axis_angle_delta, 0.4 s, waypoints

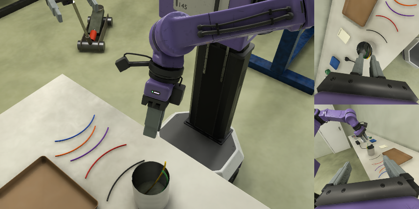R 439 -204 299, 34 91 -26, 94 -35 0, 94. L 577 180 216, 38 6 -92, -86 -34 -38, 22. Camera 892 449 742, -53 -43 -74, -63 78 0

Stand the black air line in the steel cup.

right position: 0.0 0.0 0.0
left position: -3.1 -3.1 -3.8; rotation: -0.69 -0.08 0.72 29.8
